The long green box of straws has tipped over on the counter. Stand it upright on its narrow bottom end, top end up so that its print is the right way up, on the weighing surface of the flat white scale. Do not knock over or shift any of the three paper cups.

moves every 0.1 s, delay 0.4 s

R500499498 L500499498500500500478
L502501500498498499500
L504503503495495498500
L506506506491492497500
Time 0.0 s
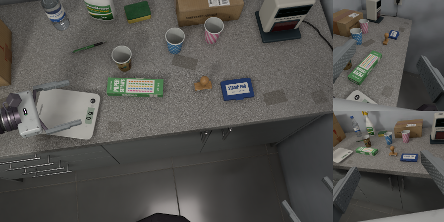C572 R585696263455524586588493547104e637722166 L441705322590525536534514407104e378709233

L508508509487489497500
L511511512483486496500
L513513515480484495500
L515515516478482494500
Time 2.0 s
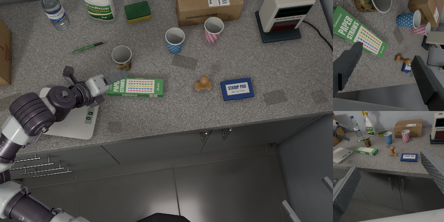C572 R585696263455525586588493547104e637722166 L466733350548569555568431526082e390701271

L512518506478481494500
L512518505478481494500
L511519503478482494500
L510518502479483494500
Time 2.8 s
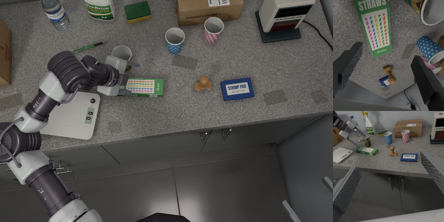C572 R585696263455525586588493547104e637722166 L476748357541587527526461589082e409697293

L502505499493493498500e508496505
L502503498496496499500e505497503
L501501498
hold
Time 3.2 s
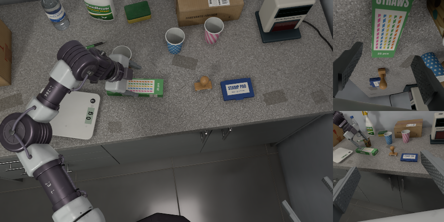C572 R585696263455525586588493547104e637722166 L478754357542589515507481598082e415696297

hold
hold
hold
L500498498
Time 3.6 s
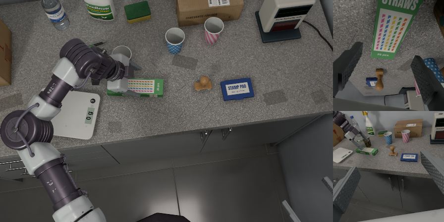C572 R585696263455525586588493548104e638722166 L479755357543590513503484599082e415696298

L500498497
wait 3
L503508500500500500490
L507519501
L509529501
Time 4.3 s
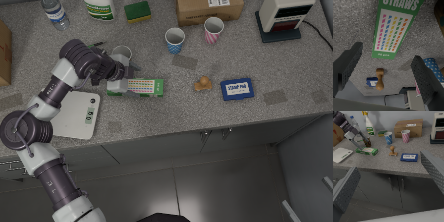C572 R585696263455525586588493548104e638722166 L478755356543590513503484599082e415696298

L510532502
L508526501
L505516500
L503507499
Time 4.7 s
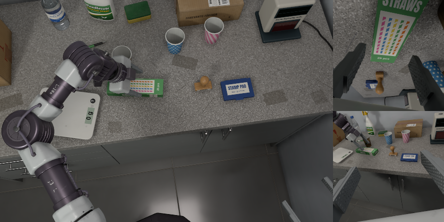C572 R585696263455525586588493548104e638722166 L481763357543590513503485599072e416698298

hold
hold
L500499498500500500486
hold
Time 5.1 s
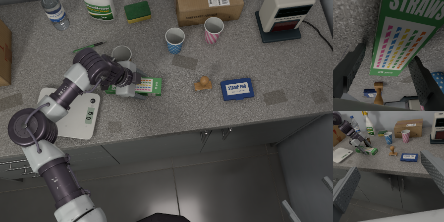C572 R585696263455525586588493548104e638722166 L483770358543590513503484599072e417700299

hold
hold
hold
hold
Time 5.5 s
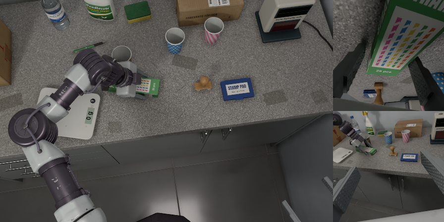C572 R585696263455525586588493548104e638722166 L483770358543590513503484599068e417700299

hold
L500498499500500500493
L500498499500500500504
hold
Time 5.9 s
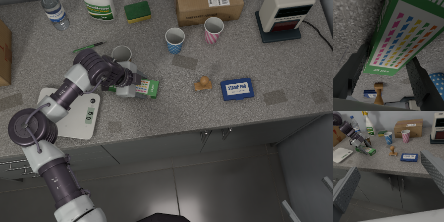C572 R585696263455525586588493548104e638722166 L483770358543590513503484599063e417700299

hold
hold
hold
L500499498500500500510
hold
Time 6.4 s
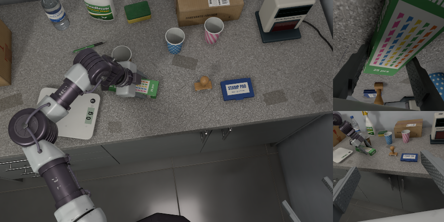C572 R585696263455525586588493548104e638722166 L483770358543590513503485599063e417700299

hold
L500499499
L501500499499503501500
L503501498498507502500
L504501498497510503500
